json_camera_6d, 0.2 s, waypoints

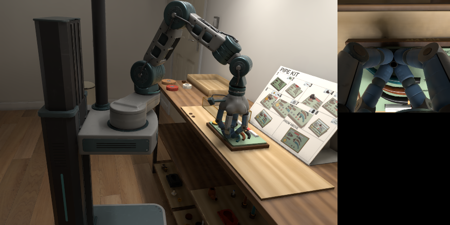R 236 80 985, -7 93 37, 49 -29 82, 11, tips 0 -15 157, 14 0 157, 0 15 157, -15 0 157. Base. Camera 474, 6 -93 -37
{"arm": {"position": [0.236, 0.080, 0.985], "rotation": [-0.867, -0.236, 0.438, 0.494, -0.291, 0.819], "gripper": 0.011, "thumb": [0.000, -0.015, 0.157], "index": [0.014, 0.000, 0.157], "middle": [0.000, 0.015, 0.157], "ring": [-0.015, 0.000, 0.157]}, "base": [0.000, 0.000, 0.000]}

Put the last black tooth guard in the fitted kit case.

{"arm": {"position": [0.236, 0.080, 0.985], "rotation": [-0.867, -0.236, 0.438, 0.493, -0.291, 0.819], "gripper": 0.008, "thumb": [0.000, -0.014, 0.157], "index": [0.013, 0.000, 0.156], "middle": [0.000, 0.014, 0.156], "ring": [-0.014, 0.000, 0.156]}, "base": [0.000, 0.000, 0.000]}
